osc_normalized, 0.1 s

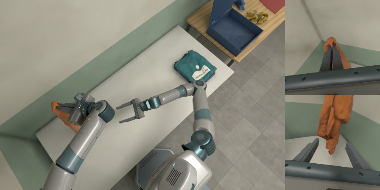R 548 -23 1237, 44 83 -35, 88 -47 0, 89. L 645 179 1644, 73 51 -45, 52 -85 -11, 4. Base. Camera 220 53 2425, 26 -23 -94, -67 -74 -1

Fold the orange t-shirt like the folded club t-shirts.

[0.008, -0.011, -0.017, 0.000, -0.002, 0.014, -0.43, -0.006, -0.002, -0.002, 0.067, 0.062, -0.065, 0.99, 0.000, 0.000, 0.000]
